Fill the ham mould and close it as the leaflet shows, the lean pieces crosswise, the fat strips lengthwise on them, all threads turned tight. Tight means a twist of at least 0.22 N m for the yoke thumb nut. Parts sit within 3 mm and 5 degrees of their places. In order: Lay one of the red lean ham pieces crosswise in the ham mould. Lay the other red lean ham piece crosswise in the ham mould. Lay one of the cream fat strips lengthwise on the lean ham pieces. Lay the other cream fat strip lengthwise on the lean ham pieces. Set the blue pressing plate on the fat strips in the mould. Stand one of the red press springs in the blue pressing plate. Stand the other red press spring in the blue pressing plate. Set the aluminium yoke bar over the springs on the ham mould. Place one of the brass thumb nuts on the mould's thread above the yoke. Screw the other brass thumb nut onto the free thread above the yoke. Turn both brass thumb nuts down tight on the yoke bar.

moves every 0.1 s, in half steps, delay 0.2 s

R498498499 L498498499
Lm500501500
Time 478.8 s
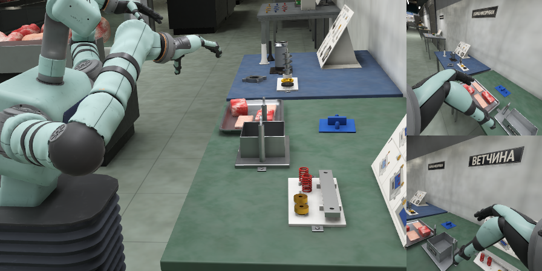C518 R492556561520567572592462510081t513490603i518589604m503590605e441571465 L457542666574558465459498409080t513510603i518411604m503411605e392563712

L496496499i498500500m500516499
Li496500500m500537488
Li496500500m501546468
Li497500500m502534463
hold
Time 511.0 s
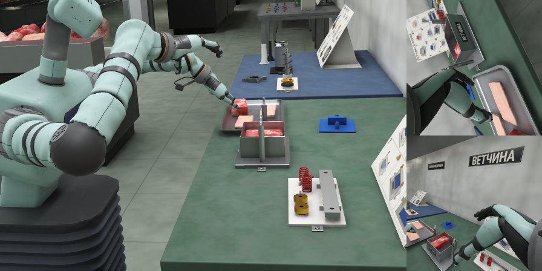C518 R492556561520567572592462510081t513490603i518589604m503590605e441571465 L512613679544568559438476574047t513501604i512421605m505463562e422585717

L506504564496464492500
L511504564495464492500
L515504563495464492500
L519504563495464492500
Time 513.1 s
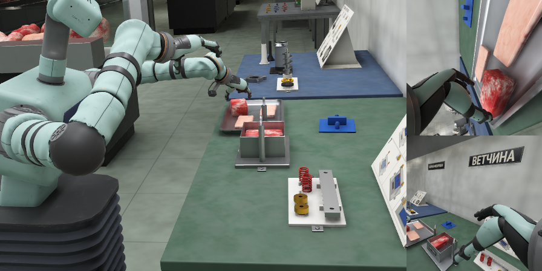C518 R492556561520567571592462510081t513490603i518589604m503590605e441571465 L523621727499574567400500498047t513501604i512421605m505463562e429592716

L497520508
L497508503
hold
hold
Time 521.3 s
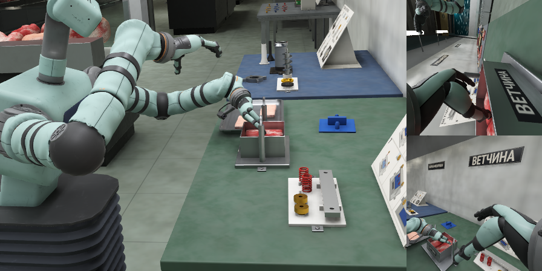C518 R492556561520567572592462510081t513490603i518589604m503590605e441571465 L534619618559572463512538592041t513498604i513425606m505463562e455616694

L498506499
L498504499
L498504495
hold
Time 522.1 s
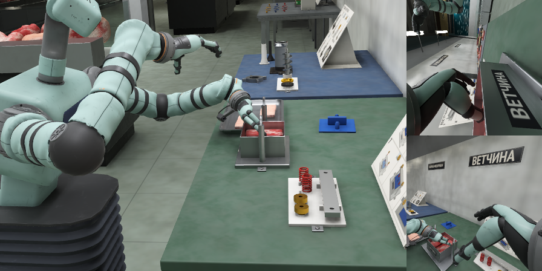C518 R492556561520567571592462510081t513490603i518589604m503590605e441571465 L533620617560571463512538592041t511497604i513425606m505463562e455617694

hold
L498494499
Lt499500500
hold
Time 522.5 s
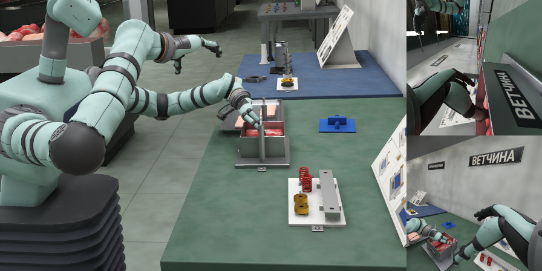C518 R492555561520567572592462510081t513490603i518589604m503590605e441571465 L534619617559571463512538592041t514498604i513425606m505463562e455616694

hold
L497494501
L499494502
L499494502
L499494502
L499502502
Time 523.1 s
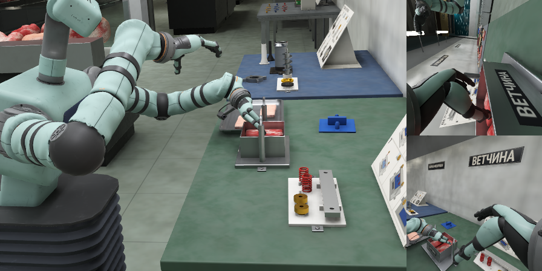C518 R492555561520567572592462510081t513490603i518589604m503590605e441571465 L534619618559571463512538592041t513498604i513425606m505463562e455616694

L498510499
L498508495
L498500493
L498498495t501500500
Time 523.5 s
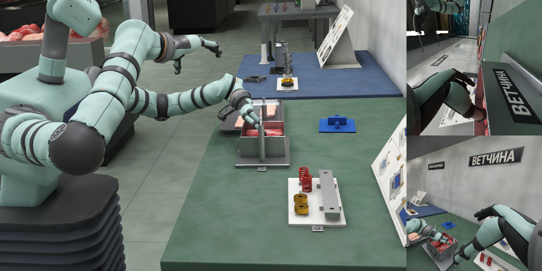C518 R492555561520567572592462510081t513490603i518589604m503590605e441571465 L534620618559571463512538592040t512497604i513425606m505463562e455617694

hold
L498492499
L497486501
hold
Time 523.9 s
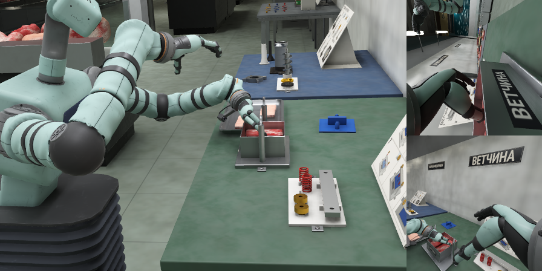C518 R492556561520567572592462510081t513490603i518589604m503590605e441571465 L534620617559571463512538592041t512498604i513425606m505463562e455617694

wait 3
L498496499
hold
hold
L498478499
L496460500i500499499
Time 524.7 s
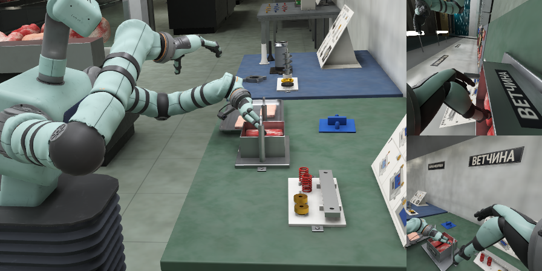C518 R492555561520567572592462510081t513490603i518589604m503590605e441571465 L534619617559571463512538592041t513498604i513425606m505463562e455616694

L490446509500496500500
L482444521501488503500i500499500
L466468539504478506500
L454496555506470507500
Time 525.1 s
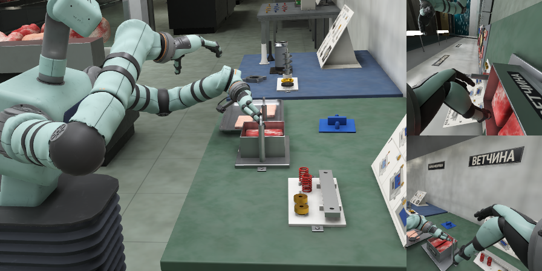C518 R492556561520567572592462510081t513490603i518589604m503590605e441571465 L533612618560572464511538592041t513498604i513424605m505463562e456612696

L450506560506468507500t500501500
L453510559506468507500
L459512559508466507500
L464510557507466509500
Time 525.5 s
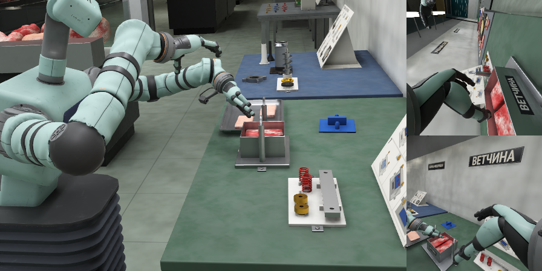C518 R492555561520567572592462510081t513490603i518589604m503590605e441571465 L524609630562575479489534593041t513498604i513423605m505463562e444602708

L468508557505466508500e452472521
L473508556506466507500e458488514
L477510557508466507500e467492509
L483510558508466507500
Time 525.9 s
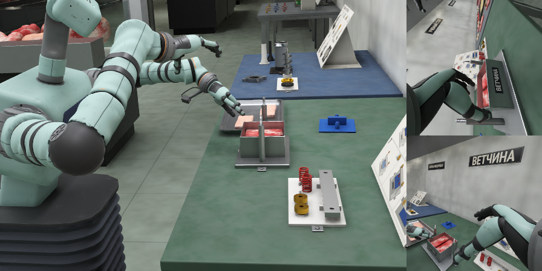C518 R492555561520567572592462510081t513490603i518589604m503590605e441571465 L516612643561580499464528589042t513498604i513423605m505463562e430592715

L488510555508466507500
L493510555507466509500
L499510555507466509500
L503510555508466507500
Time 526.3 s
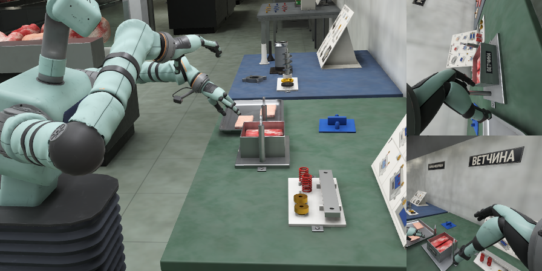C518 R492555561520567572592462510081t513490603i518589604m503590605e441571465 L513615656554582519441521578042t513498604i513423605m505463562e423591717

L510508555508466507500
L512508554508464507500
L517510551508464507500
L522510551508466507500e531480492
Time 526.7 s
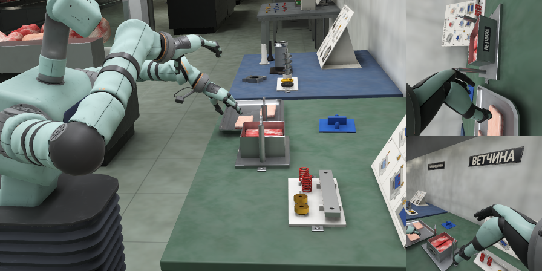C518 R492555561520567571592462510081t513490603i518589604m503590605e441571465 L513618670542584535421513560042t513498604i513423605m505463562e422588717

Re502504501 L528508551506468507500e536488490
L531508550506468507500e541502487
L528506545506470507500e538516489
L527508538507474505500
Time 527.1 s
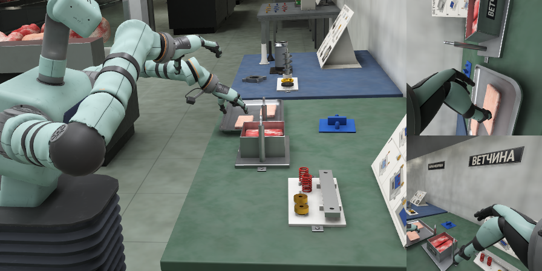C518 R492556561520567571592462510081t513490603i518589604m503590605e441572465 L519621682525584549408506538042t513498604i513423605m505463562e428584716

L518504526505482504500
L510502514503488503500
L504498506
hold
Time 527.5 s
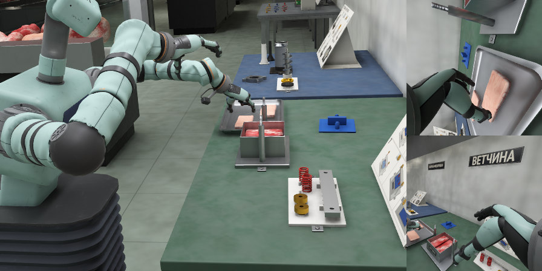C518 R492556561520567571592462510081t513490603i518589604m503590605e441571465 L524623691511582556402500519042t513498604i513423605m505463562e436587714

hold
L496496499
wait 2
L499512504
L499526508501500498500
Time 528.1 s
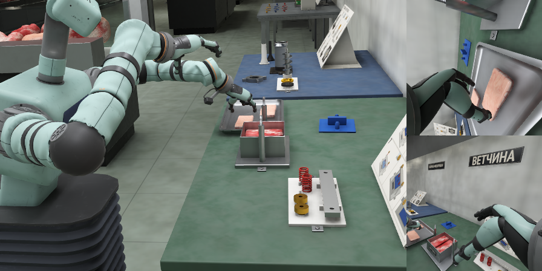C518 R492555561520567571592462510081t513490603i518589604m503590605e441571465 L525623691509582557401500517042t513498604i513423605m505463562e437588713

L499532508
L499532508
L499528508
L498520506
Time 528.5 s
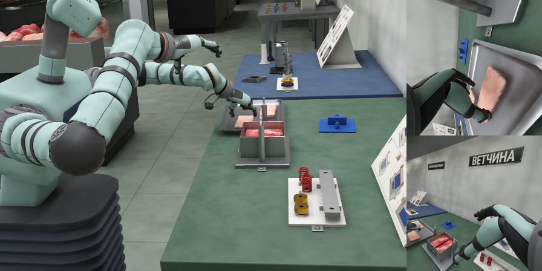C518 R492555561520567571592462510081t513490603i518589604m503590605e441571465 L525629693510582557401500517042t513498604i513423605m505463562e436591713

L497510503
hold
hold
Lt500497500i500502500
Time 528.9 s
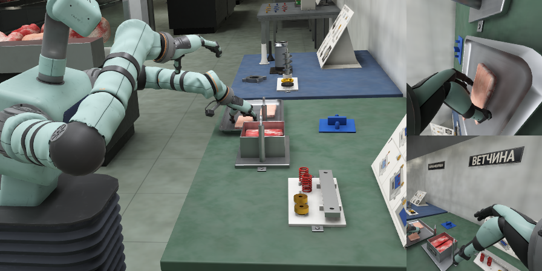C518 R492555561520567571592462510081t513490603i518589604m503590605e441571465 L525634694510582557401500517042t513498604i513423605m505463562e435594713

Lt500491500i500508500
Lt500488500i500512500
Lt500496500i500503500
Lt500494500i500506500m500500498
Lt501490500i501509500m500500497
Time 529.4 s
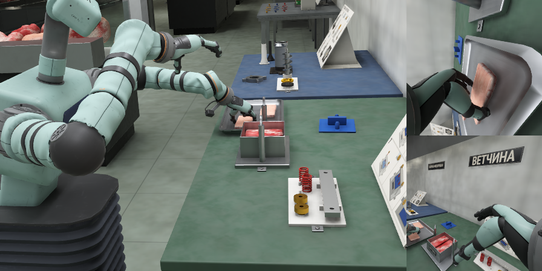C518 R492555561520567571592462510081t513490603i518589604m503590605e441571465 L525634694510582557401500517035t513494604i513428605m505463562e435594713

hold
Lt501488499i501511499m500500497
hold
Lt500489499i500511499m500500497
hold
L498494499
L498480499m500500498
L495464496
L488448485501500498500
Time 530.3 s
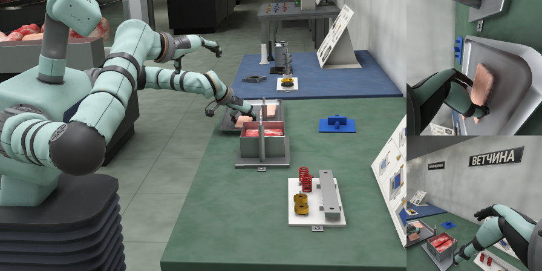C518 R492555561520567571592462510081t513490603i518589604m503590605e441571465 L525634694510582557401500517032t513491604i513429605m505463556e435593713

L481436472500498496500m500499498
L468434448498498493500
L462440430499500491500
L465444423499500491500
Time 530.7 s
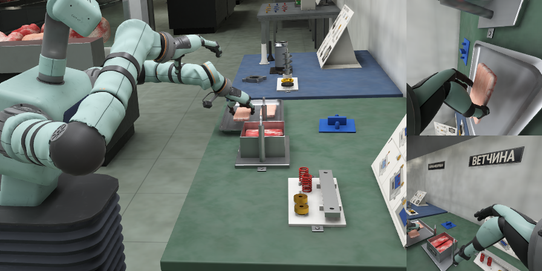C518 R492555561520567571592462510081t513490603i518589604m503590605e441571465 L524626692511582557401501517032t513491604i513429605m505463554e435588714

L470444419499498491500
L482444417497498490500
L493444414497500490500
L505444412499500491500
